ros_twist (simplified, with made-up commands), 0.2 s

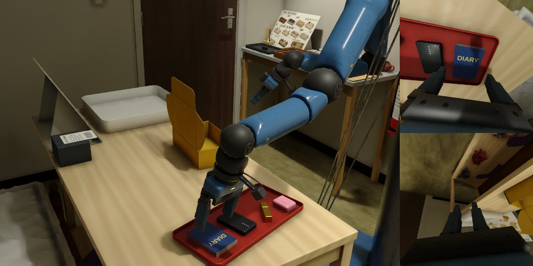R 468 -97 121, 62 1 -78, -1 100 0, 26. L 388 681 74, 22 -2 -97, 43 90 8, 91. Base. Camera 137 1472 663, 31 -86 -40, -94 -34 0

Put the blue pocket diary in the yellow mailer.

right_twist: {linear: {x: 0.000, y: 0.000, z: 0.000}, angular: {x: 0.00, y: 0.00, z: 0.00}}
right_gripper: {position: 0.026}
left_twist: {linear: {x: 0.001, y: 0.000, z: -0.021}, angular: {x: 0.00, y: 0.00, z: 0.00}}
left_gripper: {position: 0.091}
cmd_vel: {linear: {x: 0.000, y: 0.000}, angular: {z: 0.00}}
